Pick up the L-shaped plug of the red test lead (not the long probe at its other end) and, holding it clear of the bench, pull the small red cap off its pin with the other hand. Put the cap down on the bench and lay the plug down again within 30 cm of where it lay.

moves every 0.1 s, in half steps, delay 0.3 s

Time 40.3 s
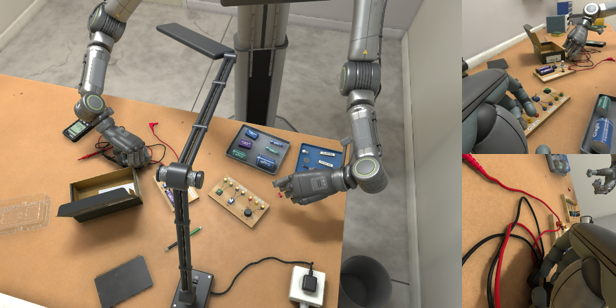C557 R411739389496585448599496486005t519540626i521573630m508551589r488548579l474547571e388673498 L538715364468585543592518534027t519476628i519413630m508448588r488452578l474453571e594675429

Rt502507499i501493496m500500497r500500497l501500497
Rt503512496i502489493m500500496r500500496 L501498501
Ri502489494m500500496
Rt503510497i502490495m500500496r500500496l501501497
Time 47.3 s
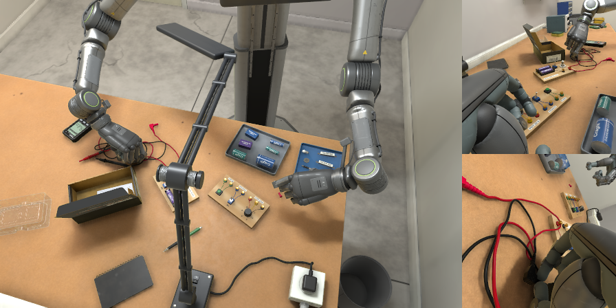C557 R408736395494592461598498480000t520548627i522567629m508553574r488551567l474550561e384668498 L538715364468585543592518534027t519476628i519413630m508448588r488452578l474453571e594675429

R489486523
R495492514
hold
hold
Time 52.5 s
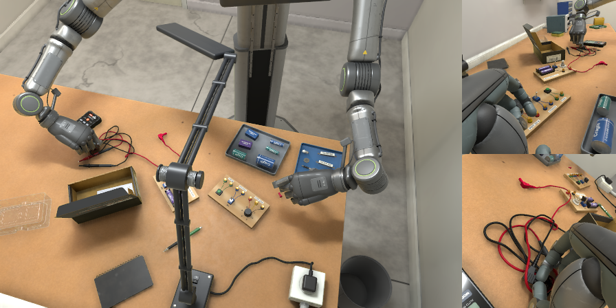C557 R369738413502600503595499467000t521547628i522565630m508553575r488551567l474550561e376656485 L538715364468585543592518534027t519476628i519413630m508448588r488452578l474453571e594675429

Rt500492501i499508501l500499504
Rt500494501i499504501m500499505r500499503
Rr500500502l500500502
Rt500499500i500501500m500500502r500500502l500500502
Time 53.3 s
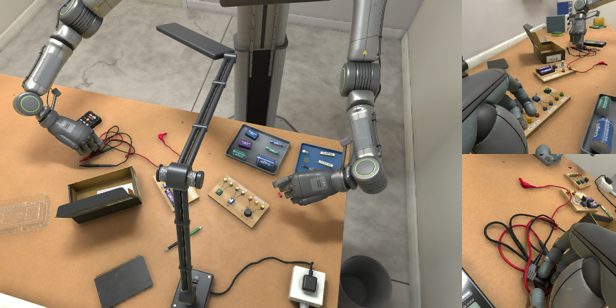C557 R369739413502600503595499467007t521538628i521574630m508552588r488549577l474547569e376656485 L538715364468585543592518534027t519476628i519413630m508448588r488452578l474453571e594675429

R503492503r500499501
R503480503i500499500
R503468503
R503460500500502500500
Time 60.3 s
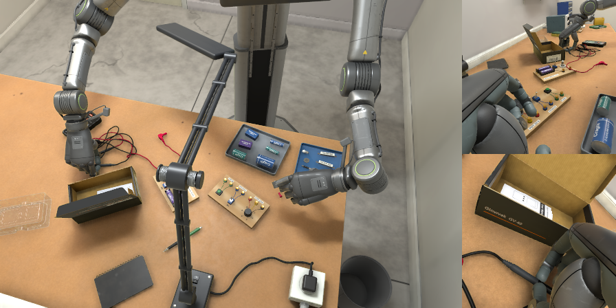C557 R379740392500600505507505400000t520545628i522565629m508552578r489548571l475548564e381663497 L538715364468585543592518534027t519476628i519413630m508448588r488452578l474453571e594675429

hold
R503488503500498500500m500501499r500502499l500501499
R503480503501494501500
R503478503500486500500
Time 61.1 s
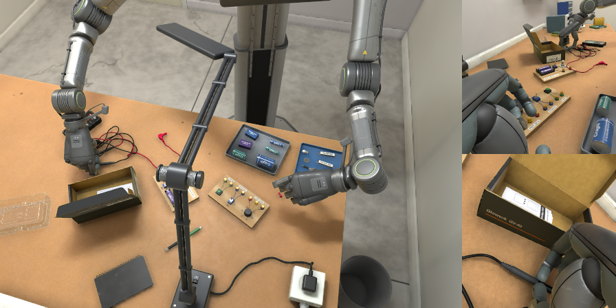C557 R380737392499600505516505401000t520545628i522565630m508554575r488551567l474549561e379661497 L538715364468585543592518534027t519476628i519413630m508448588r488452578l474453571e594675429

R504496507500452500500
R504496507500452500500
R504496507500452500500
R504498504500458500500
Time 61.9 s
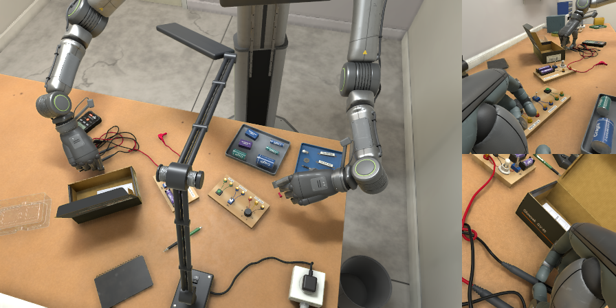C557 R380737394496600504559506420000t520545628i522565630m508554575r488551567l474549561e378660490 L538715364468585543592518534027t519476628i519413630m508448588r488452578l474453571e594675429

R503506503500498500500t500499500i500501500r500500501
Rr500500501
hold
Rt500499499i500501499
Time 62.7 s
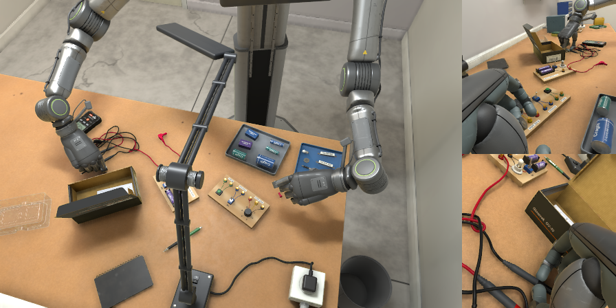C557 R380740394496600504564505423001t520542627i522568629m508554575r488551568l474549561e380662488 L538715364468585543592518534027t519476628i519413630m508448588r488452578l474453571e594675429

Rm500499508l501499506
Rm500500506r500500505
Rl500500503
Ri500499500r500500502l500500502
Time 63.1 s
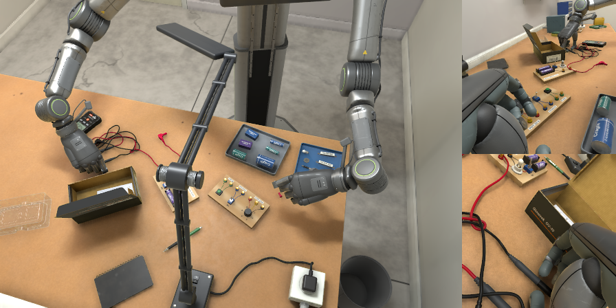C557 R380740394496600504564505423011t520535628i521576629m508552584r488548575l475547566e380662488 L538715364468585543592518534027t519476628i519413630m508448588r488452578l474453571e594675429

Rt501501500r500500502l500500502
hold
R503494503i500501500
R501480501
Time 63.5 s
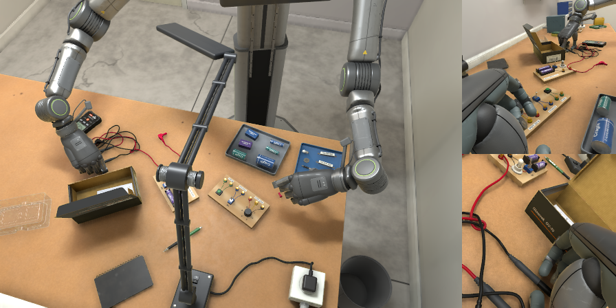C557 R380740394496600504564506423011t520535628i521576629m508552588r488548578l474547570e380662488 L538715364468585543592518534027t519476628i519413630m508448588r488452578l474453571e594675429

R500464503
R494448503
R489436503t499498500i499502500
R480424500t499496500i499503500
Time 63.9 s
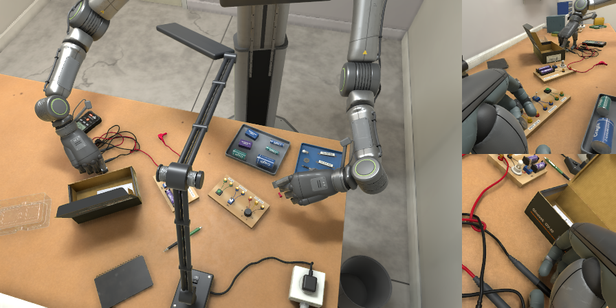C557 R380737394496600504564506423011t521536628i521577629m508552588r488548579l474547570e379660489 L538715364468585543592518534027t519476628i519413630m508448588r488452578l474453571e594675429

R473416499
R473422499
R477436500
R487460502
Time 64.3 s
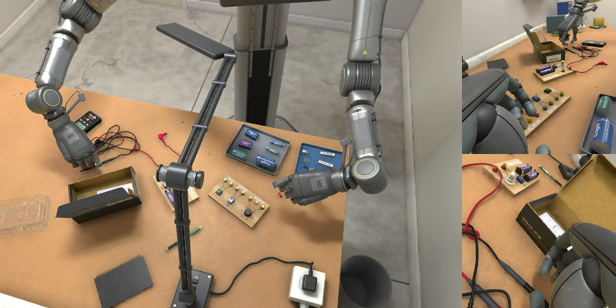C557 R377727394496600504564506423015t520532628i520579629m508552588r488548579l474547570e373652490 L538715364468585543592518534027t519476628i519413630m508448588r488452578l474453571e594675429

hold
hold
hold
hold
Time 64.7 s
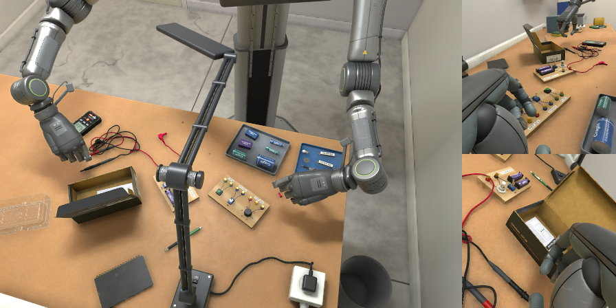C557 R374719393496600504564505423016t520532628i520580629m508552588r488548579l474547570e370645490 L538715364468585543592518534027t519476628i519413630m508448588r488452578l474453571e594675429

hold
hold
hold
hold
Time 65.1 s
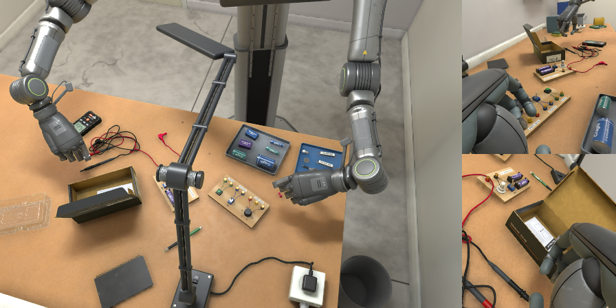C557 R374719393496600504564506423016t520532628i520580629m508552588r488548579l474547570e370645490 L538715364468585543592518534027t519476628i519413630m508448588r488452578l474453571e594675429

hold
hold
hold
hold
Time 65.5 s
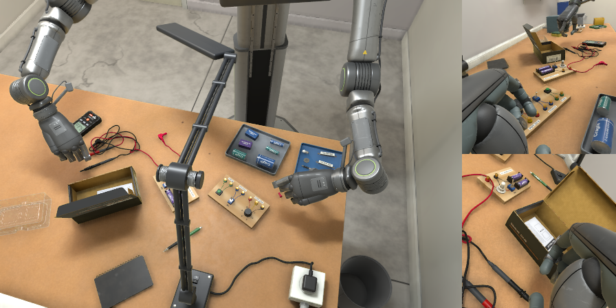C557 R374719393496600504564505423016t520532628i520580629m508552588r488548579l474547570e370645490 L538715364468585543592518534027t519476628i519413630m508448588r488452578l474453571e594675429

done
